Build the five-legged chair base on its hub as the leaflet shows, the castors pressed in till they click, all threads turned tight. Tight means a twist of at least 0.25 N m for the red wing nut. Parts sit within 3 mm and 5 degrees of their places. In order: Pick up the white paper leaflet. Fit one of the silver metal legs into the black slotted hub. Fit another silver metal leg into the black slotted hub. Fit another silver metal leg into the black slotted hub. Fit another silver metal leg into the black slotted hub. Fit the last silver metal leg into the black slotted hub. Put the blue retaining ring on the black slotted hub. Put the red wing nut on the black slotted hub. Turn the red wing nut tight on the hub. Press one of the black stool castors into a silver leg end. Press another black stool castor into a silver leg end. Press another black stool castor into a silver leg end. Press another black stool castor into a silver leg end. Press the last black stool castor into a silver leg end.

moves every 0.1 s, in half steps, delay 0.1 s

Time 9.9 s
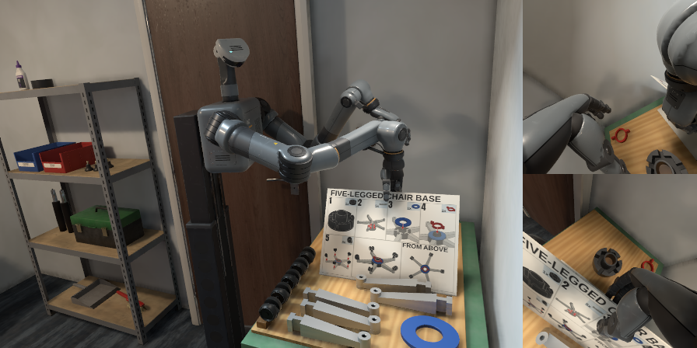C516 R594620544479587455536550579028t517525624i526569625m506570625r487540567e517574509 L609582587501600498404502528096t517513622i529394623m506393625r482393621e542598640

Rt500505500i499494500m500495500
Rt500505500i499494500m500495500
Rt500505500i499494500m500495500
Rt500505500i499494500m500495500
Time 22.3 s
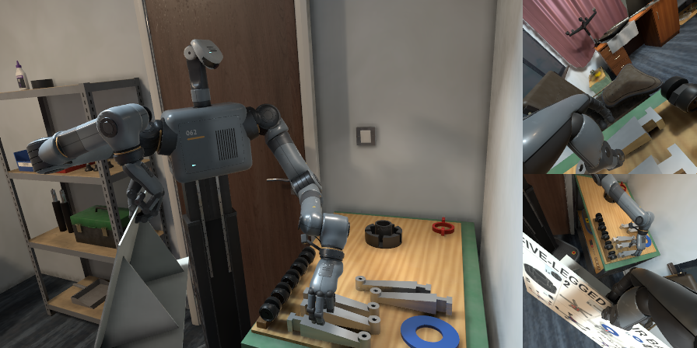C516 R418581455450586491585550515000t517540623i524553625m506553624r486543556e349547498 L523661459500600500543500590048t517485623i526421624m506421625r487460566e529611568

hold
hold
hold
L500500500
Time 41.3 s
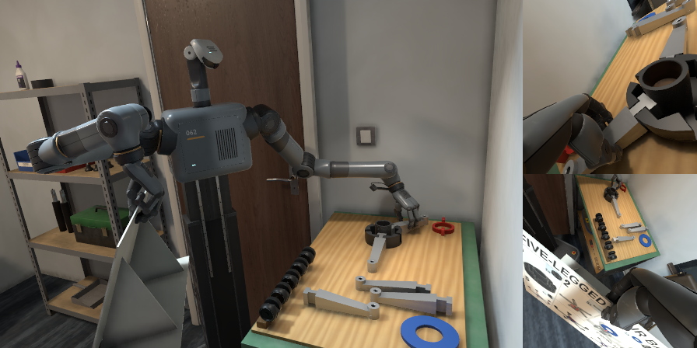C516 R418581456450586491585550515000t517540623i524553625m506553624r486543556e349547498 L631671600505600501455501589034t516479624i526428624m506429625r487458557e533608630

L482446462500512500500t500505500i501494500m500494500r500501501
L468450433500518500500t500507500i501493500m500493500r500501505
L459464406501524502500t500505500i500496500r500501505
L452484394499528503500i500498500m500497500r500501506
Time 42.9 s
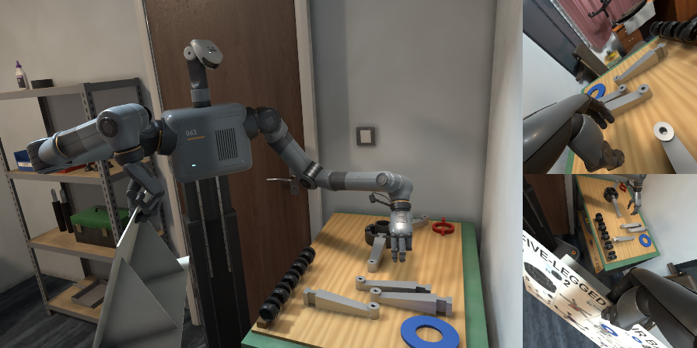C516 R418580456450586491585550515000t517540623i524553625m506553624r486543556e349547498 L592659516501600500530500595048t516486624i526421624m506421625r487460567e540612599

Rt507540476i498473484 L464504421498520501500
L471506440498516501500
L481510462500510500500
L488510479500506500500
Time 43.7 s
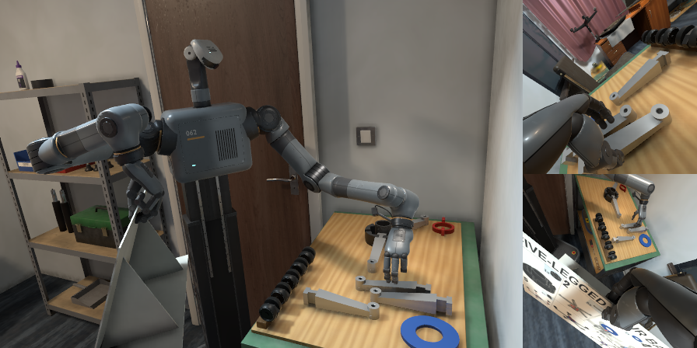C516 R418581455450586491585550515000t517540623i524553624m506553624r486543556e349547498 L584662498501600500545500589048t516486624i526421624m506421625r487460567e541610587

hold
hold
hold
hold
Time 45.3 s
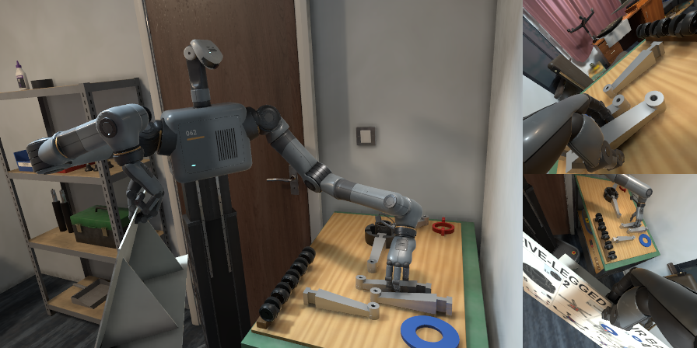C516 R418581455451586491585550515000t517540623i524553624m506553624r486543556e349547498 L586671501500600500548500588049t516486624i527421624m506420625r487460567e542609585

hold
L500500500
Lt501497500i500503501m500503500
Lt501491500i499508500m500509500
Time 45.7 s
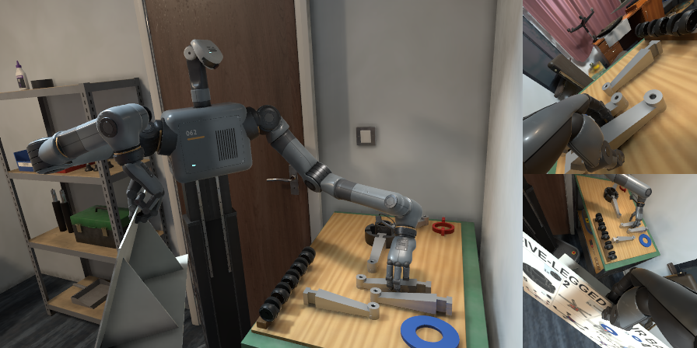C516 R418581455450586491585550515000t517540623i524553624m506553624r486543556e349547498 L587671501500600500548500588049t516486624i527421624m506421625r487460567e542609585

Lt500488500i499512500m500512500
Lt500489500i500499500m500499500
Lt500500499i500500499m500500499
L501500502t501491497i500506498m500506497r500500498
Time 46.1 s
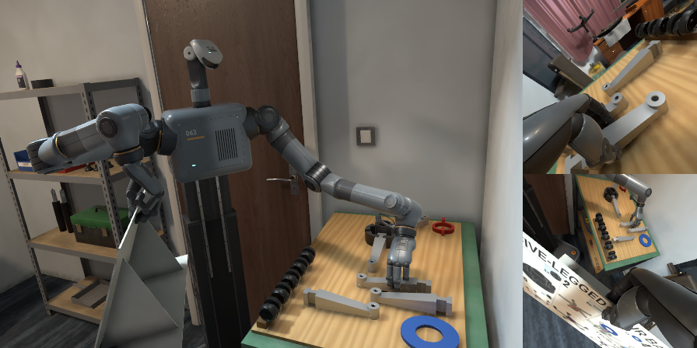C516 R418581456451586491585550515000t517540623i524553624m506553624r486543556e349547498 L587671501500600500548500588034t517476624i526426625m506426625r487460567e542609585

Rt509540477 Lt502482494i499513497m500513496r500500497
Lt502476492i499513497m500513496r500500497
L500494500i499512498r500500497
L500476500t502475492i499514497m500513496r500500497
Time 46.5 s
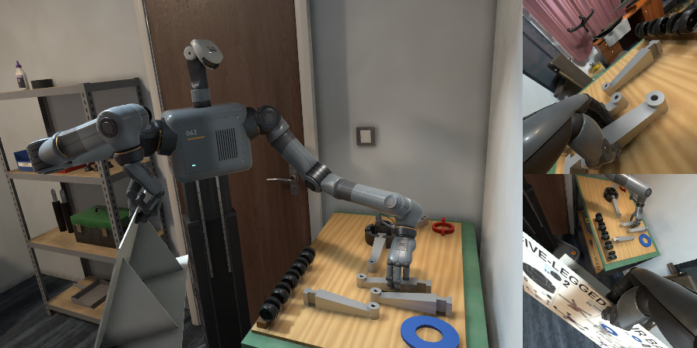C516 R418581455450586491585550515000t517540623i524553624m506553624r486543556e349547498 L587671501500600500547500588030t517475623i526428624m506428624r487460564e542609585

L501454502m500514496r500500497
L498430513t503475492r500500497
L493418530498498501500
L487432560498492501500r500499497e485518567
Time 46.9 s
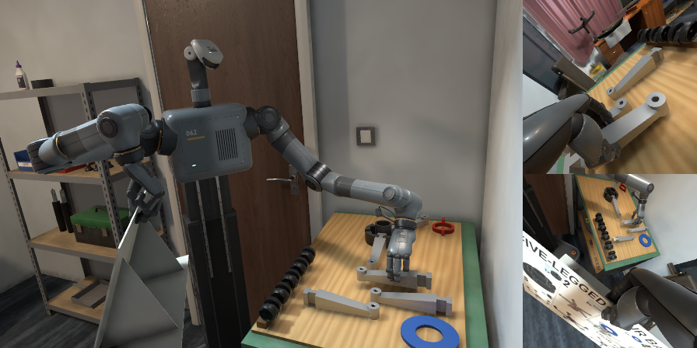C516 R418581455450586491585550515000t517540623i524553624m506553624r486543556e349547498 L586660503500600500547500588030t516475623i526429624m506429624r487460560e543609591

L478458590500490500500e468524585
L476480608501490502500
L478490614501488502500r500499499
L476498614501488502500
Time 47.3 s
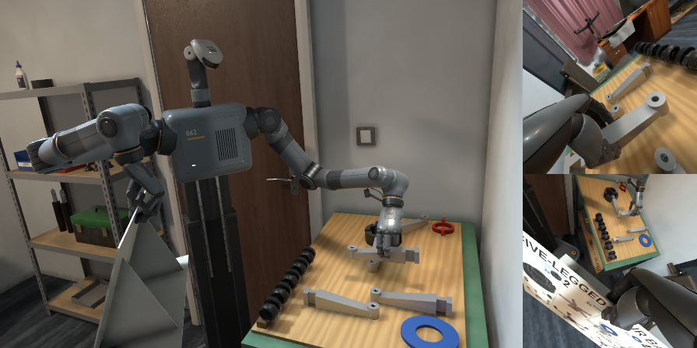C516 R418580456450586491585550515000t517540623i524553624m506553624r486543556e349547498 L582652523500600499541500591030t516475623i526429624m506429624r487459557e534614612

L476500612500488500500
L476498612500488500500
L476498612501488502500e433496576
L476498612503488501500
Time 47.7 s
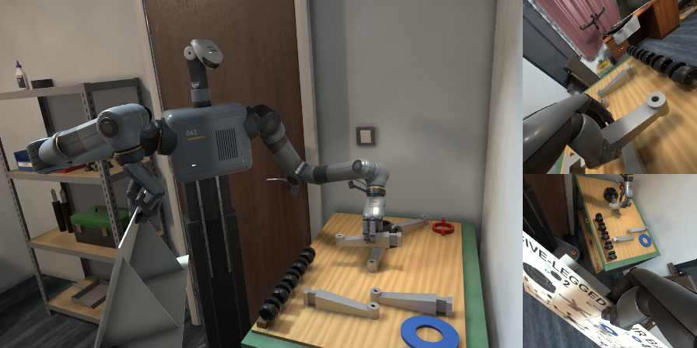C516 R418581455450586491585550515000t517540623i524553624m506553624r486543556e349547498 L577652547500600499532501595030t516475623i526429624m506429624r487458557e521614631

L476498612503488501500
L476498612500488500500
L477500610500488500500
L477502605501490502500
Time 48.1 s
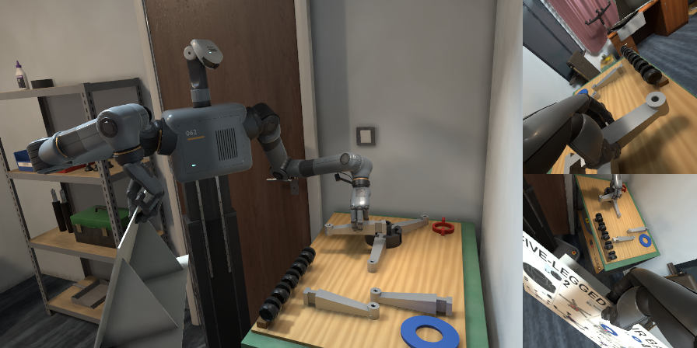C516 R418581456450586491585550515000t517540623i524553624m506553624r486543556e349547498 L572651571501600499523501597030t516475623i526429624m506429624r487458557e505609645

L480506594501490502500e441480531
L485520571503492501500
L489530548502496499500
L496530525
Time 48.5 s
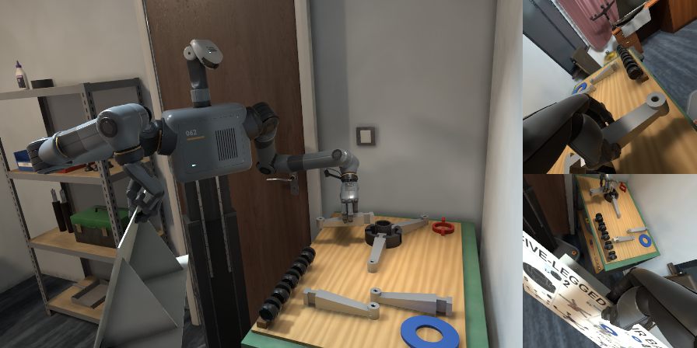C516 R418580456451586491585550515000t517540623i524553624m506553624r486543556e349548498 L567655589500600500516500599030t516475623i526429624m506429624r487458557e494606650

L499524509
L499512503
hold
hold
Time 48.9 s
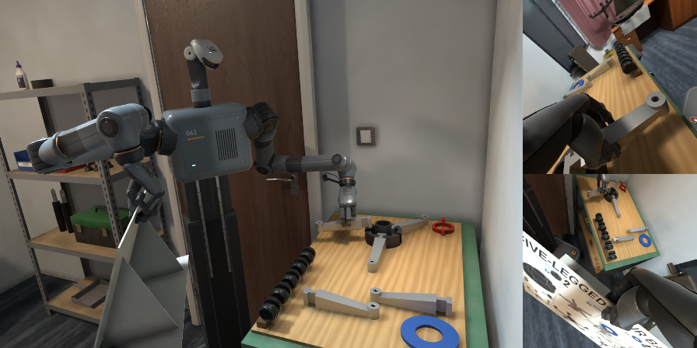C516 R418581455450586491585550515000t517540623i524553624m506553624r486543556e349547498 L567659592500600500516500599030t516475623i526429624m506429624r487458557e493606650

hold
hold
hold
L513500495501502504500t505475492r500499499
L524502490501504508500
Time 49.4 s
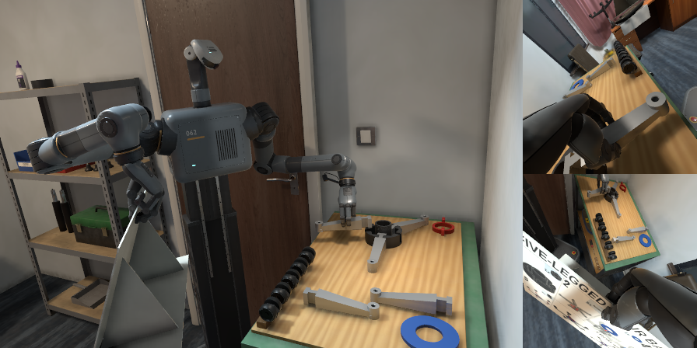C516 R418581456451586491585550515000t517540623i524553624m506553624r486543556e349547498 L568659591499600500517500599030t517475623i526429624m506429624r487458557e495606649

L518506492
L506512498
L500518500
L498522501
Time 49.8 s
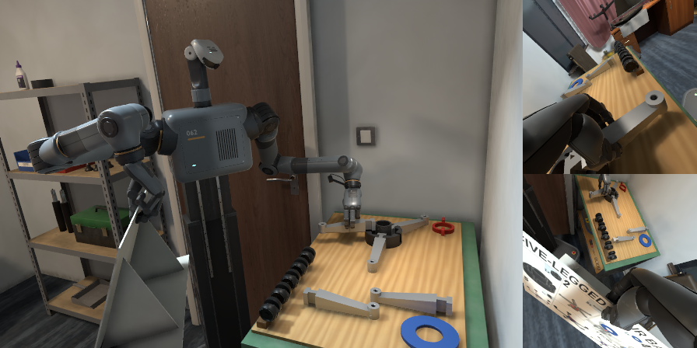C516 R418581456450586491585550515000t517540623i524553624m506553624r486543556e349548498 L571662590497600500518500598030t518475623i526429624m506430624r486457556e499607648

L498528501
L501534502501500502500
L501534502
L501528502501500502500t502474492
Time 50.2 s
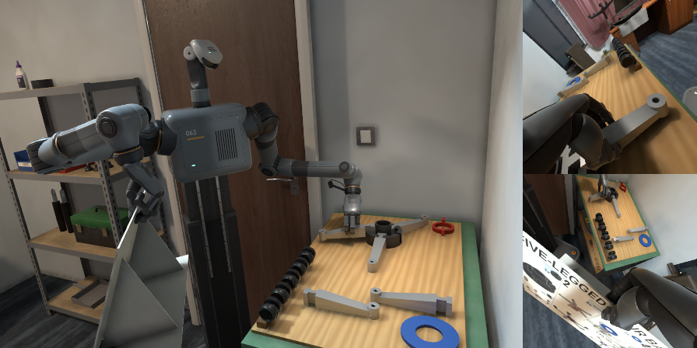C516 R418581455450586491585550515000t517540623i524553624m506553624r486543556e349548498 L570669590496600500518500598030t517475623i526429624m506429624r486457556e499608647

L499518503501500502500
L500508500501500502500
L500502500
hold
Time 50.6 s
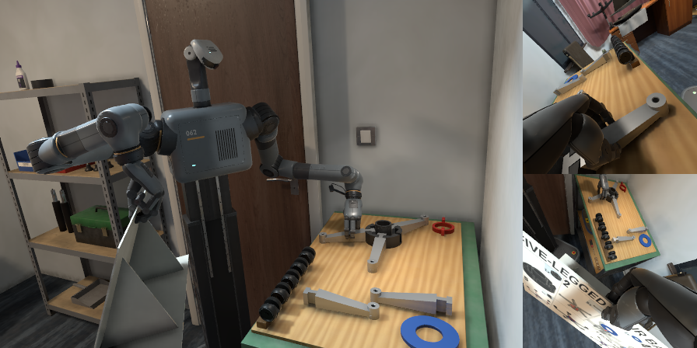C516 R418581456451586491585550515000t517540623i524553624m506553624r486543556e349547498 L570672590495600501519500598030t517475623i526429624m506429624r486457556e500609646

hold
L500500500t502487497i500507499m500507498
Lt500499500i500500501m500501500
L500498500t500501500i500499500m500499500
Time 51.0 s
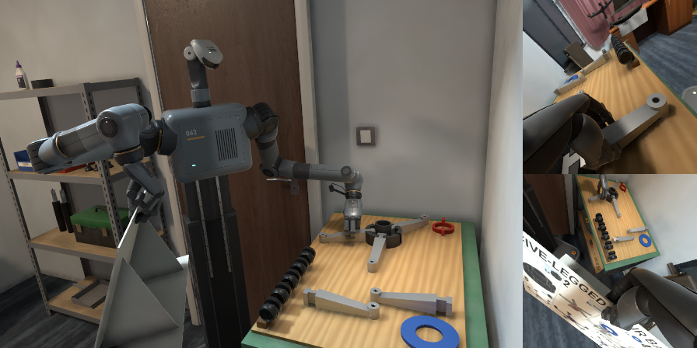C516 R418581456451586491585550515000t517540623i524553624m506553624r486543556e349547498 L570671590495600501518500598031t517476623i526429625m506429625r486457556e500609646

L500494500t500501500i500498500m500498500
L501476496t500501500i500498500m500498500
L503456484t500502500i500497500m500497500
L508448457500504500500t500509500i501493500m500493500r500501504
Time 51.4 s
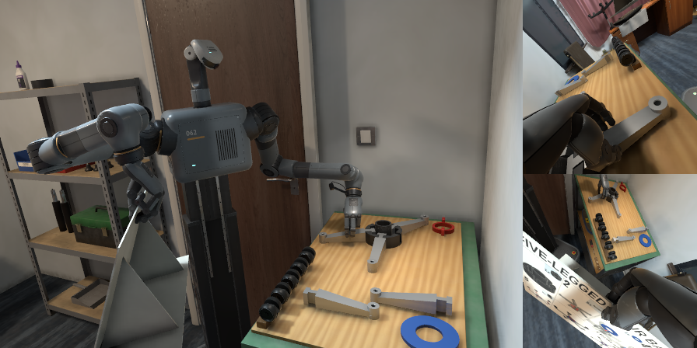C516 R418580456450586491585550515000t517540623i524553624m506553624r486543556e349548498 L571666589495600501518500598036t516479623i526426625m506426625r486457556e501608647

L515450427500506500500t500508500i500495500m500495500r500503506e538512476
L521466402500508500500t500505500r500502508e551522459
L523484384499508498500
L524496380499508498500r500500504
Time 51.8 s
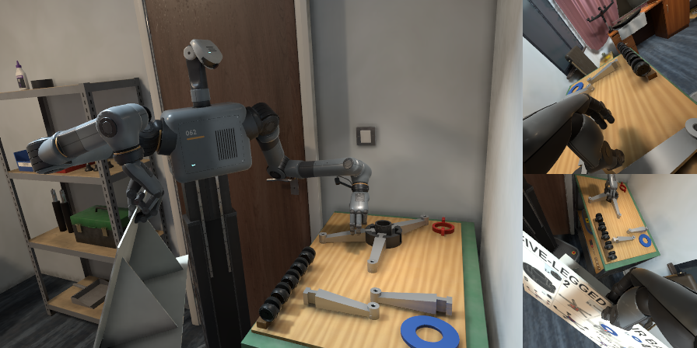C516 R418581456451586491585550515000t517540623i524553624m506553624r486543556e349548498 L574659569495600501524500597048t516486623i526421625m506421625r487460564e511612639

L524498380497508499500
L522500380497508499500r500500502
L522500380499510498500
L522502380499510498500
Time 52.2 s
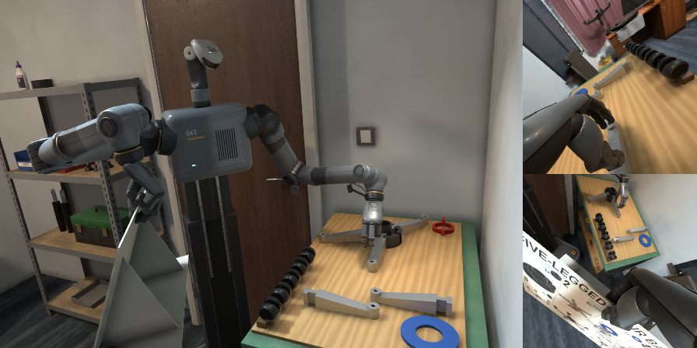C516 R418580456451586491585550515000t517540623i524553624m506553624r486543556e349547498 L579659542496600501530500595048t516486623i526421625m506421625r487460567e526615623

L524502380499508496500e549502404
L522500380497508497500
L522500380497508497500
L522502380499508496500
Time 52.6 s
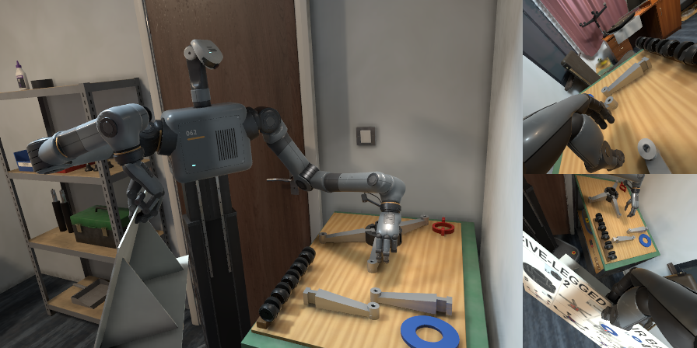C516 R418581455451586491585550515000t517540623i524553624m506553624r486543556e349547498 L585659516498600501536500593048t516486623i526421625m506421625r487460567e537614601

L522502382499508498500
L520502387497508499500
L517504397497508497500
L515506416497506497500
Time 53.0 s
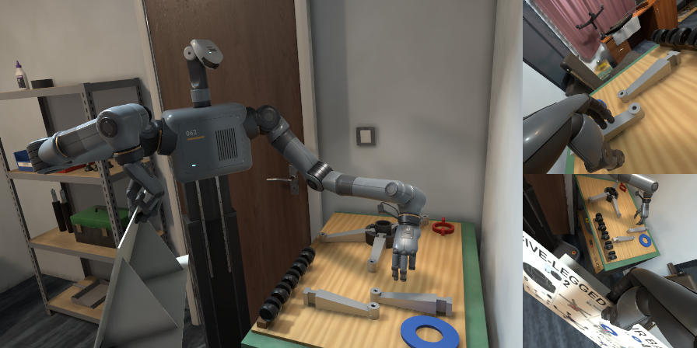C516 R418581455450586491585550515000t517540623i524553624m506553624r486543556e349547498 L589659491499600501542500591048t516486623i526421625m506421625r487460567e544605577

L510508437499506498500
L504510458
L503510473
L500508489497500499500
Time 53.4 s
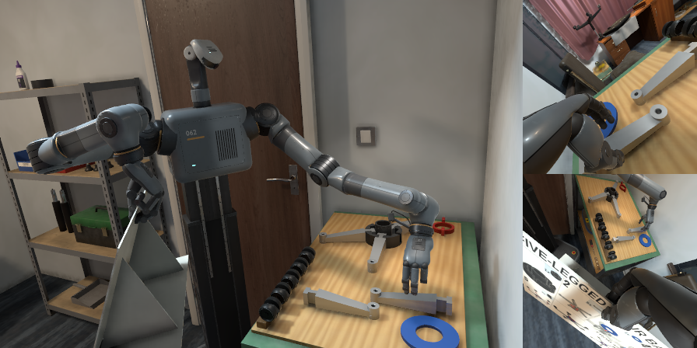C516 R418581455451586491585550515000t517540623i524553624m506553624r486543556e349547498 L591661481499600501544500590048t516486623i526421625m506421625r487460567e546596563

hold
L501500502
hold
hold
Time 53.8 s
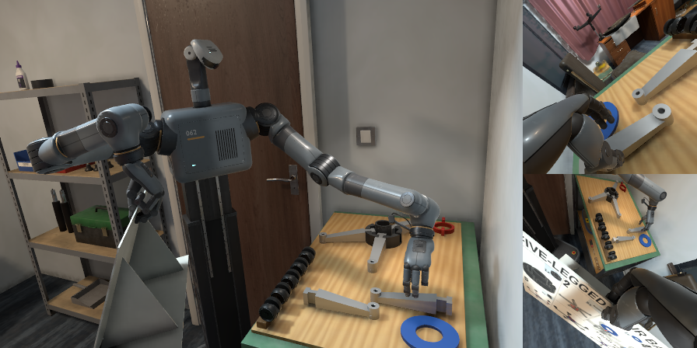C516 R418581456451586491585550515000t517540623i524553624m506553624r486543556e349547498 L591662480500600500545500590048t516486623i526421625m506421625r487460567e546596563

Ri498473485m500485491
Le509494507
Le520488516
Le528484520
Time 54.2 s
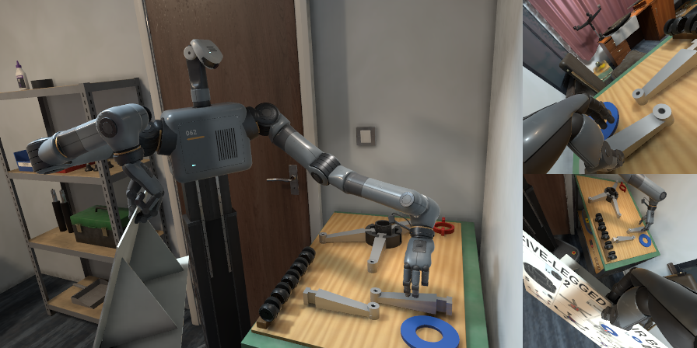C516 R418581455451586491585550515000t517540623i524553625m506553624r486543556e349547498 L591662480500600500545500590048t516486623i526421625m506421625r487460567e548595565

L501500502e527482518
L500498500e527478516
Le525474512
Le524472509
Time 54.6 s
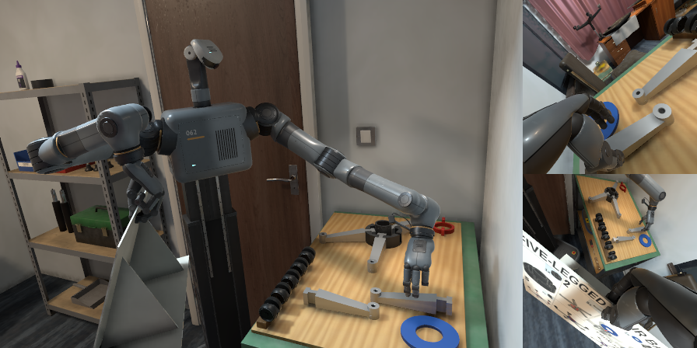C516 R418581456450586491585550515000t517540623i524553625m506553624r486543556e349547498 L591662480500600500545500590048t516486623i526421625m506421625r487460567e554590568

Le523470505
Le520470504
Le518470498
Le515468495
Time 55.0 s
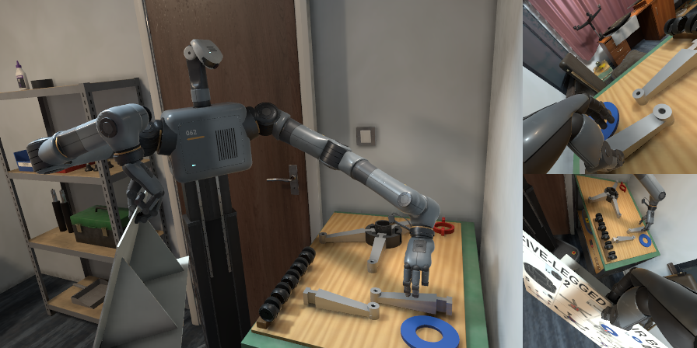C516 R418581456450586491585550515000t517540623i524553625m506553624r486543556e349547498 L591662480500600500545500590048t516486623i526421625m506421625r487460567e558583569

hold
Le506488498
hold
hold
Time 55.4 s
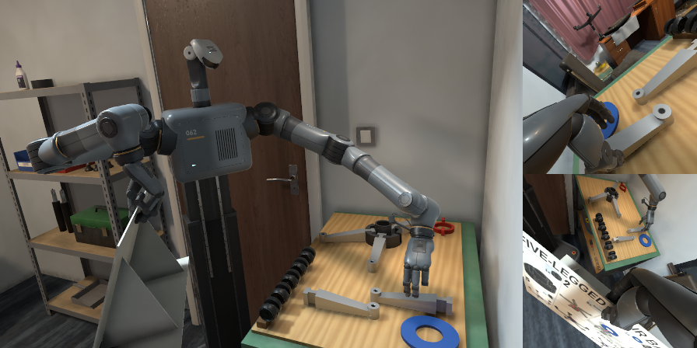C516 R418581455450586491585550515000t517540623i524553625m506553624r486543556e349547498 L591662480500600500544500590048t516486623i526421625m506421625r487460567e560580569

hold
L501500502
L503508501
L503520503499502498500
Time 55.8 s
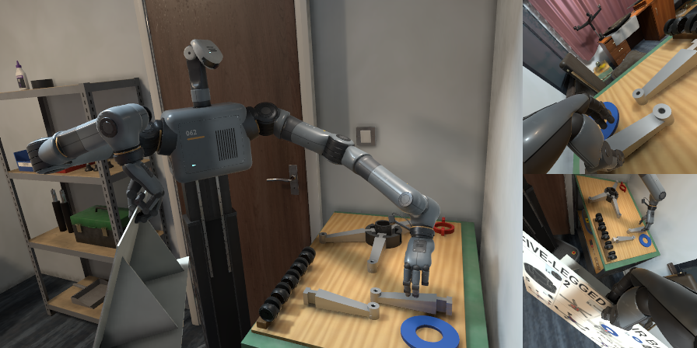C516 R418580456451586491585550515000t517540623i524553625m506553624r486543556e349547498 L592662481500600500544500590048t516486623i526421625m506421625r487460567e559580568

L503534501
L503544501
L498538501
L498526501
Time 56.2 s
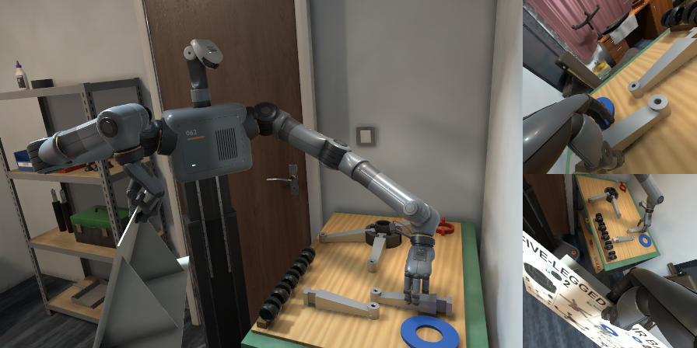C516 R418581455450586491585550515000t517540623i524553625m506553624r486543556e349547498 L592670480500600499545501589048t516486623i526421625m506421625r487460567e553583560

L499512503
L499504503
hold
hold
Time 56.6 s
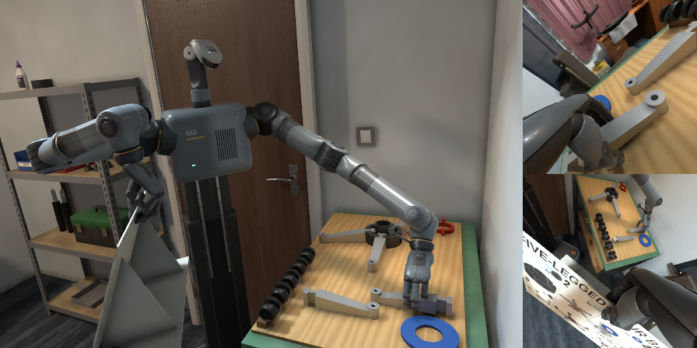C516 R418580456451586491585550515000t517540623i524553625m506553624r486543556e349547498 L592672481500600499545500589048t516486623i526421625m506421625r487460567e552584558

Lt500497500i500503500m500503500
Lt500491500i499509500m500509500
Lt500488500i499512500m500512500
Lt500489500i499511500m500511500
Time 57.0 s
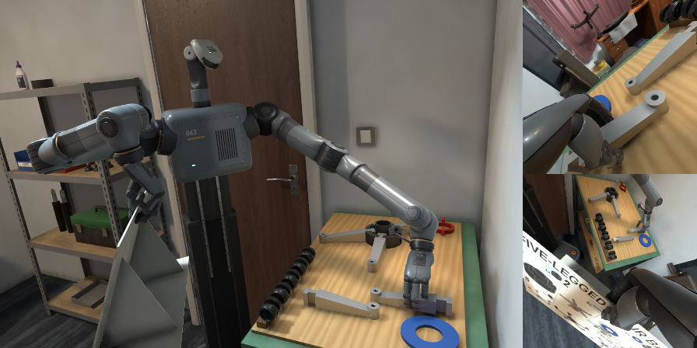C516 R418581455451586491585550515000t517540623i524553625m506553624r486543556e349547498 L592672480500600499545500589034t516479623i526429625m506428625r487460567e552584558

Lt501500500i500501499m500501499
Lt502489497i500504498m500504497r500500498
Lt502478494i499509497m500509496r500500497
Lt503473492i499513497m500512496
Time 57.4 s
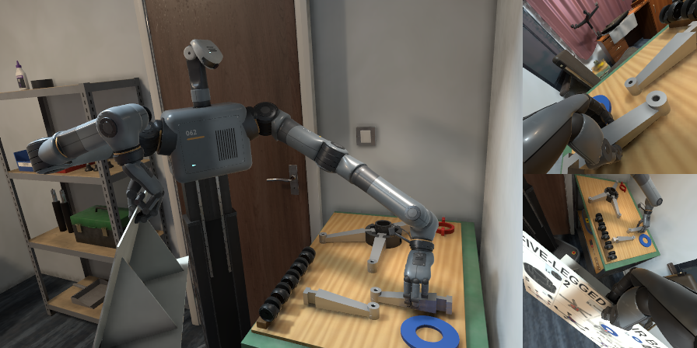C516 R418581456450586491585550515000t517540623i524553625m506553624r486543556e349547498 L592672481500600499545500589031t517477623i526430624m506430624r487460565e552584558

L500494500m500512496r500500497
L502474499t503473492i499516496m500515495r500500497
L503452501r500500497
L500428513500502500500r500500497e555468572
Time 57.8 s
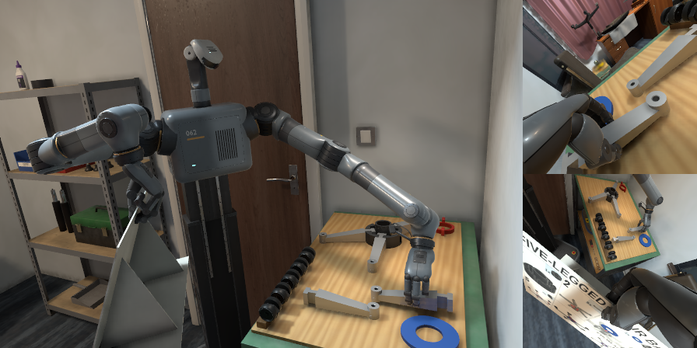C516 R418581455450586491585550515000t517540623i524553625m506553624r486543556e349547498 L592667480501600500545500589030t517477623i526431625m506431624r487460561e556583564

L499412528501506502500
L500414555501510502500t503472491i499514496r500499497
L502428580498516501500
L503452601498520501500
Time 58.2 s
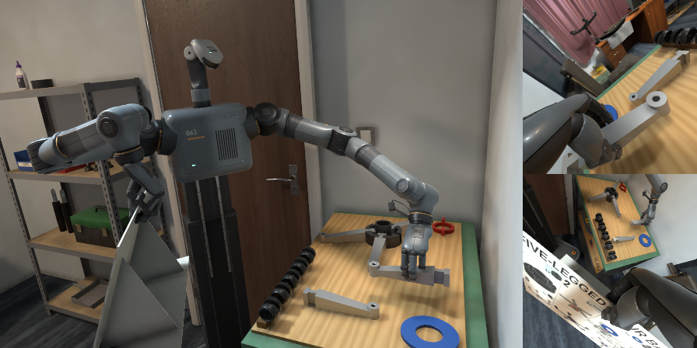C516 R418581455451586491585550515000t517540623i524553625m506553624r486543556e349547498 L592651492501600500552500586030t516477623i526431625m506431624r487459558e567573584

L505474613501522502500r500499499
L505488617501522502500e511462581
L507494616501522502500e506458572
L507496616501524502500e501460563
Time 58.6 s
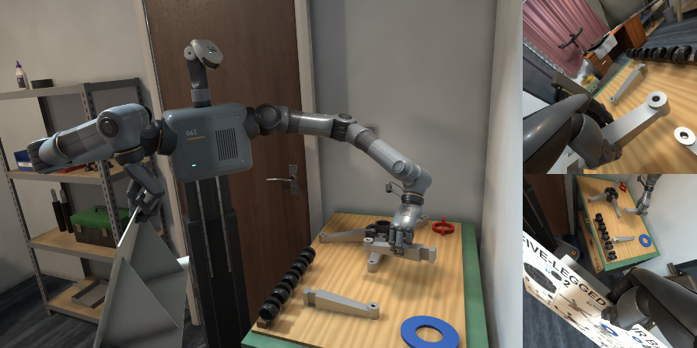C516 R418581456450586491585550515000t517540623i524553625m506553624r486543556e349548498 L593647516501600500565500576030t516477623i526431625m506431624r487458557e570565602

L505496617500524500500
L505496619500524500500
L505496619501524502500
L507496616501522502500
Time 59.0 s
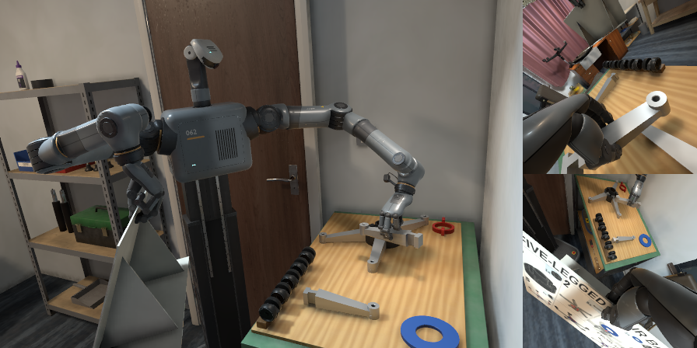C516 R418581456451586491585550515000t517540623i524553625m506553624r486543556e349547498 L594647542500600500577500563030t516477623i526431625m506431624r487458557e569555615

L507498616500522500500
L507496616500524500500
L505496617500524500500
L505496619502522499500
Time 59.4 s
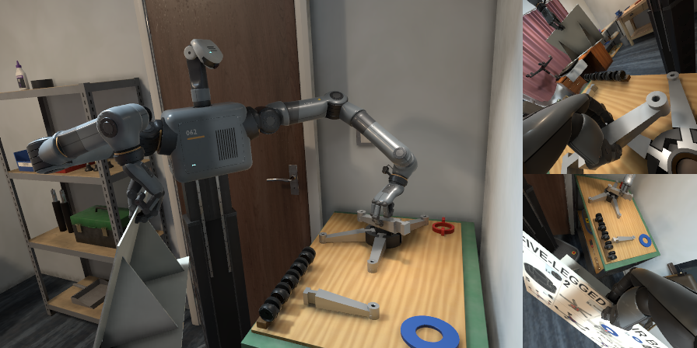C516 R418581456450586491585550515000t517540623i524553625m506553624r486543556e349547498 L595647567500600499587500549030t516477623i526431625m506431624r487458557e566545621

L505496617503522501500
L507496616501524502500
L505498617500524500500
L505500617502522499500
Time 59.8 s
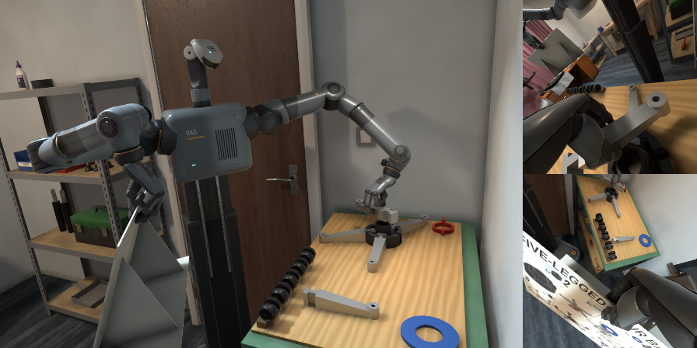C516 R418581456450586491585550515000t517540623i524553625m506553624r486543556e349547498 L596646592500600499594500533030t516477623i526431625m506431624r487458557e564537623

L503504613502522499500
L503518605503520501500
L504532590501518502500
L501542563500512500500e506538511
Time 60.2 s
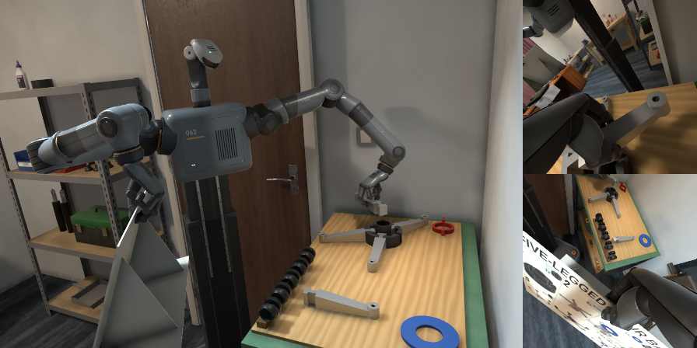C516 R418581456451586491585550515000t517540623i524553625m506553624r486543556e349547498 L597650615499600499598501519030t516477623i526431625m506431624r487458557e564539625

L501546538502508499500
L501538515
L500526506
L498510501
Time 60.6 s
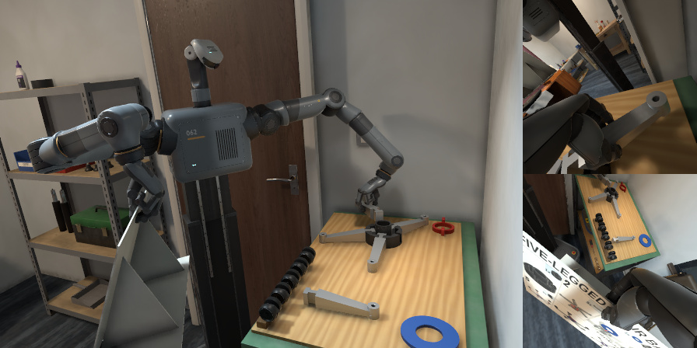C516 R418580456450586491585550515000t517540623i524553625m506553624r486543556e349547498 L597659620499600500599501516030t516477623i526431625m506431624r487458557e565546626

hold
hold
hold
hold
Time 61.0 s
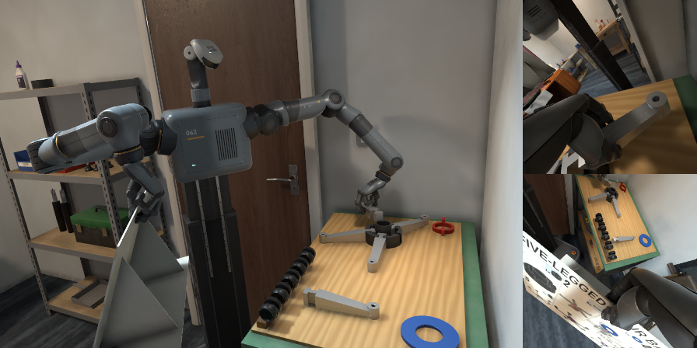C516 R418580456450586491585550515000t517540623i524553625m506553624r486543556e349547498 L597659620500600500599500516030t516477623i526431625m506431624r487458557e565546626

L501504496502502499500
L500508489506504498500
L499510492
L499512498
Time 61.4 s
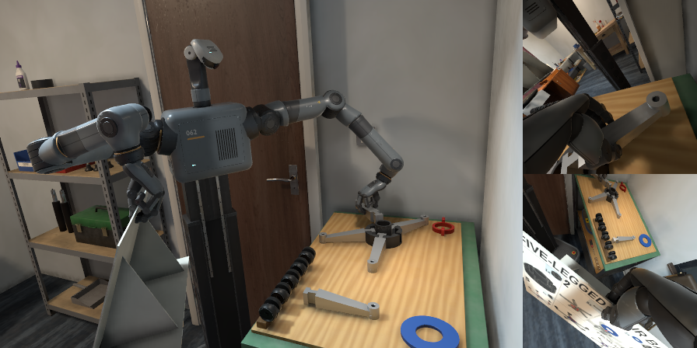C516 R418581456450586491585550515000t517540623i524553625m506553624r486543556e349547498 L597661618500600503599499514030t516477623i526431625m506431624r487458557e565548626

L500518500
L500524500
L498530501
L499532503
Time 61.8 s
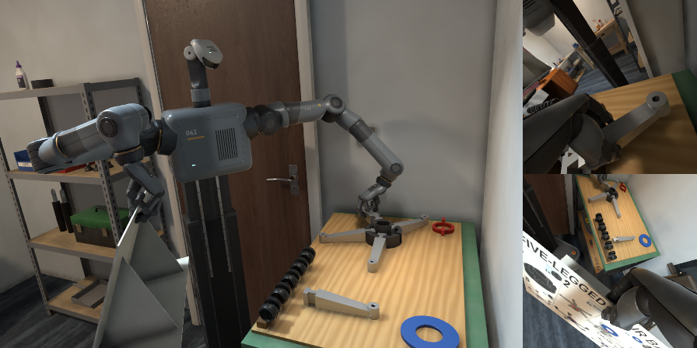C516 R418580456451586491585550515000t517540623i524553625m506553624r486543556e349547498 L597666618500600503599499514030t516477623i526431625m506431624r487458557e565553627

L500530500503500501500
L500526500
L500518500502500499500
L500510500502500499500
